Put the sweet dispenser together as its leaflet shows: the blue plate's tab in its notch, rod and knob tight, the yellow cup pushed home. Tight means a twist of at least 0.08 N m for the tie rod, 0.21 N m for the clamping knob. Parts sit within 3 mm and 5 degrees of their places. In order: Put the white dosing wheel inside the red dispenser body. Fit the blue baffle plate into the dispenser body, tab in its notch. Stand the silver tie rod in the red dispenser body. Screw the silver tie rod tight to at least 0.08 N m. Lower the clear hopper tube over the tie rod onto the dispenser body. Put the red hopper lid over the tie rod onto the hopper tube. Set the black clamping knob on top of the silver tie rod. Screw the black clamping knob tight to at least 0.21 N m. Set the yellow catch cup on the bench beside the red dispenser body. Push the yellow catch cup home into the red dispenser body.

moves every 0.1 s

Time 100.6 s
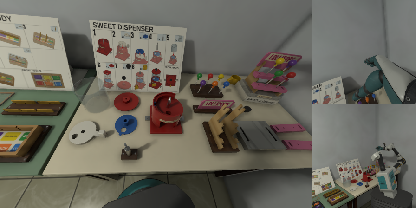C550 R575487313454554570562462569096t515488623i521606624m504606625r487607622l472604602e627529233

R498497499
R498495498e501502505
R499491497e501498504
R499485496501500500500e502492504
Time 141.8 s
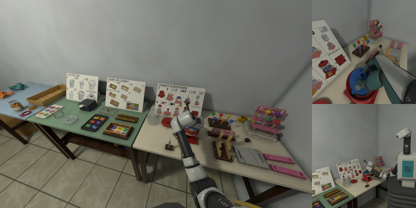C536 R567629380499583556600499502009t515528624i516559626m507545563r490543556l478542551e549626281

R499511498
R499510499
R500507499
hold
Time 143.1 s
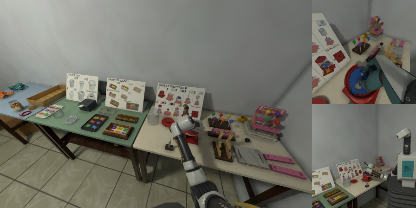C536 R567636380499583556600499503009t515528624i516559626m507545563r490543556l478542551e549627278

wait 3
R499498499t501510498i502490497
Rt501500500i500499500
R499497498t500498500i500502500
R499495498t500496500i499504500
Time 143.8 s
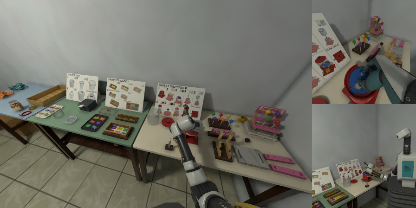C536 R567636380499583556600499503011t516526625i516560626m507545563r490543556l478542551e549627278

R499487496t499491499i499513499m500500502r500499502l500499501
R499478495t499491500i499513499m500499506r501497503l501497503
R499471493500499500500t500497500i500509499m500499504r500499505l501498505
R498469492500496500500t500501500i500502500m499500506r500499503
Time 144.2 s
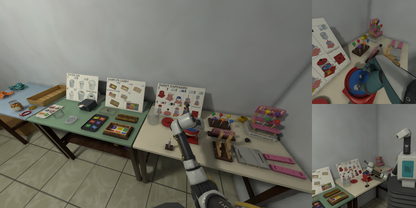C536 R567629378498583556600499504026t515518624i515574625m507544568r490541559l479539554e549627279

R491473488498488499500m499500505r500500502l500500502
R483479485495478499500m500499505r500501503l500500502
R477486483493470498500m500500502r500501504
R474490484492466498500m500500502
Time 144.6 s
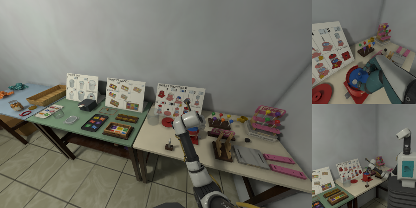C536 R561621373486586549596499529024t515520624i515574625m506543573r490542563l478539557e553627277

R474494486492464497500r500500502l501500502
R476495487493463496500r500499501
R477497488494463494500
R477497488495464494500r500499501l500500501
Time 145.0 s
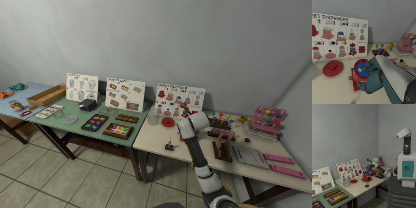C536 R551620368471591529570499571024t515520624i515574625m506544574r490541565l479539559e561627274

R476498489495464493500
R476498489496464493500
R476499489497463493500
R475499488498463493500
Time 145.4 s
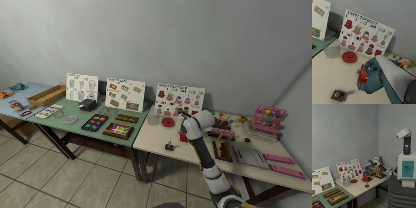C536 R542620363471595509527499596024t515520624i515574625m506544574r490541566l479539559e568625274

R474500488499464492500
R473501487500464492500
R470503486501464492500
R470505485502465492500
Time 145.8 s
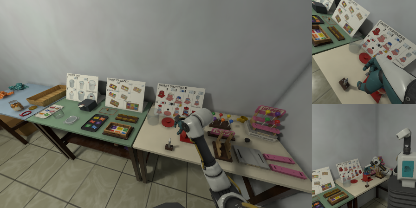C536 R534621358479598497484499599024t515520624i515574625m506544574r490541566l479539559e566624276

R474511487502471494500
R480516490502479496500
R489520494501489498500
R495519497
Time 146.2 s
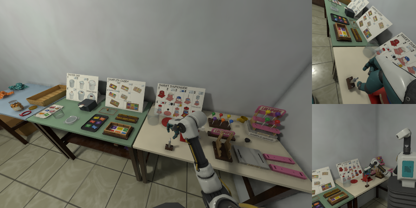C536 R525627353489599494449499586024t515520624i515574625m506544574r490541566l479539559e559627275

R499512498500499499500
R500504499
R499500499500500500500
hold
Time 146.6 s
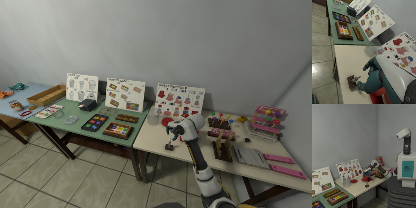C536 R525631353490599494448500586024t515520624i515574625m506544574r490541566l479539559e558628273

hold
hold
hold
R499499500
hold
R499498500
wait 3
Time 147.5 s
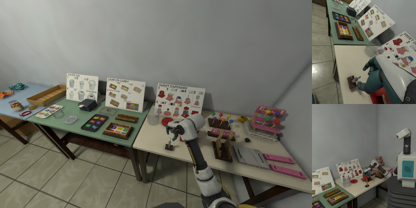C536 R525631353489599494449500586024t515520624i515574625m506544574r490541566l479539559e558628273

R499510499t500505500i500495500
R499521499
R499528499i500495500
R499526499t500503500i500495500
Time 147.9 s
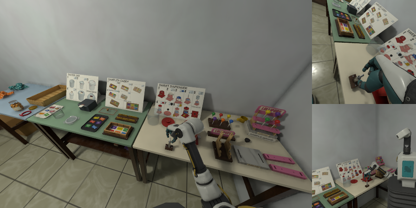C536 R524639353489599494448500586017t515524624i515569626m506544574r490541566l479539559e558629269

R499522499t500503500i500495500
R499516499t500503500i500494500
R499509499t500504500i500494500
Rt500504500i501494500
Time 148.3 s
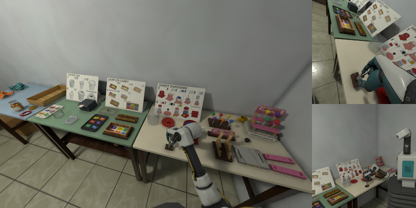C536 R524646353489599494448500586009t515528624i515562626m506544574r490541566l479539559e557631266

Rt500504500i501494500
Rt500504500i501494500
Rt500501500i500499499
Rt500504499i501494498r500500499
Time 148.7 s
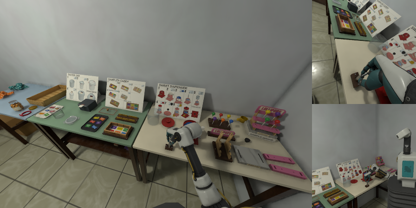C536 R524645353489599494449500586006t515530625i516559626m506544574r490541566l479539559e557631265

Rt501510497i502489496m500500497r500500497l500500498
Rt501514496i502485495l501500497
Rm500500497r500500497
Rt501515496m500500497r500500497l501501497
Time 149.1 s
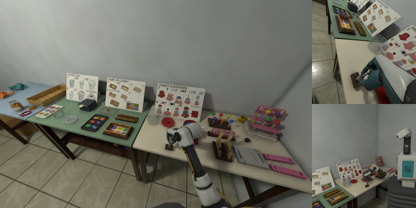C536 R524646353489599494449500586004t515531624i516557625m506544571r490540563l479539557e557631265

Rm500500497r500500497
Rm500500497r500500497l500500498
Rm500500497r500500497l500500498
R499493500
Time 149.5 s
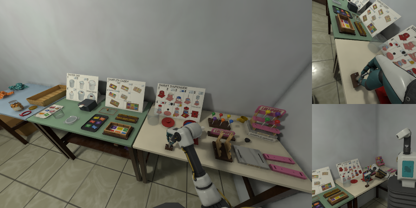C536 R524645353489599494449500586004t515532624i516557626m506544567r490540559l479540553e557631265

R499483500m500500497r500501497l500501498
R501473501
R505468503500498500500m500500497
R513465509500495500500r499501499l500501499
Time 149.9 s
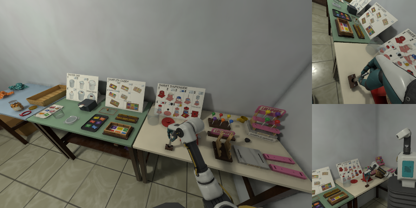C536 R525637354489599494448500585004t515532624i516557626m506544565r490541557l478541552e560629270

R525462517500491500500
R535460524500487500500
R541460528499483500500
R544461530499482500500
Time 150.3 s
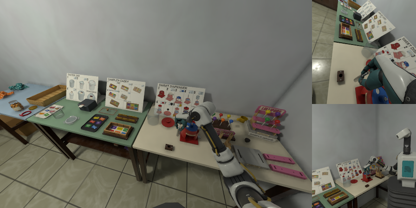C536 R538623362491599492434500576004t515532624i516557626m506544563r490542556l478542551e580614283

R545462531500481500500
R544465531500482501500
R544467531500483501500
R539475527500487500500
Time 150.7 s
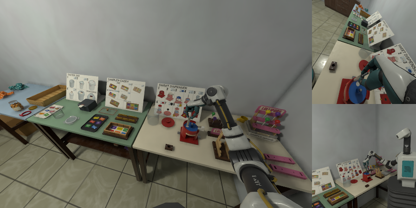C536 R558609376493599489417500555004t515532624i516557626m506544563r490542556l478542551e586597297

R532484521501491500500
R520496512500495499500
R509507505500497499500
R502511500
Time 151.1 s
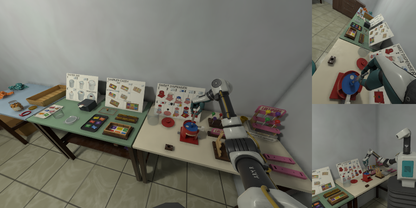C536 R565608381494599488413500549004t515532624i516557626m506544563r490542556l478542551e583591305

hold
hold
hold
R499498499
Rt503514495m500501499r500501499
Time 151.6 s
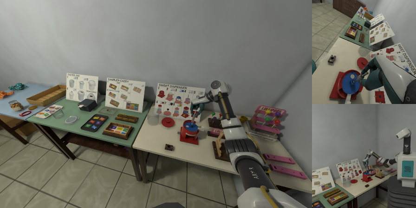C536 R566610381494599488413501549004t515532624i516557626m506544563r490542556l478542551e583592304

R499500499499500499500
R499502499498500498500
R499503499
R498502499
